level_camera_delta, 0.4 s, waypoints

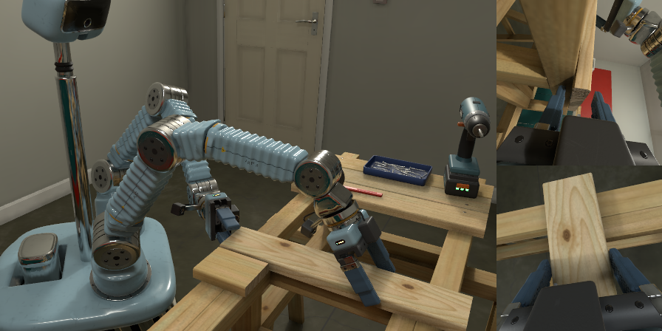R 240 504 692, 50 82 -29, -50 0 -87, 94. L -27 512 854, 35 -1 -94, 0 -100 1, 44. Camera 1303, 1 38 93, 100 -2 0

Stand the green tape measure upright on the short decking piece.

R498445517 L484499566
